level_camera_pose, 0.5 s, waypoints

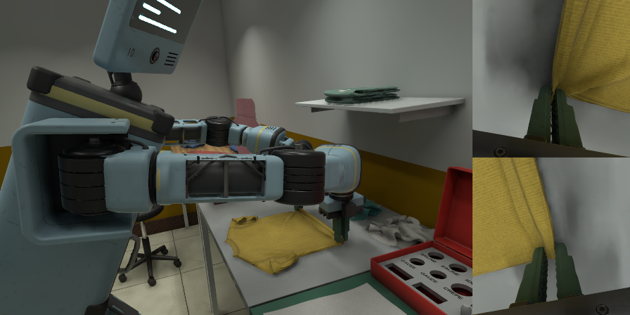R 254 444 766, -1 100 1, 96 1 27, 11. L 181 444 995, -5 99 13, -96 -1 -29, 4. Base. Camera 466, -2 24 97, 100 10 0
R564611441499600501596501527011 L545611499495599513404499471004 B500500500

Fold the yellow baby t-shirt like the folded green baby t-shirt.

R568612443499600501596501527020 L550611500495599513404499471019
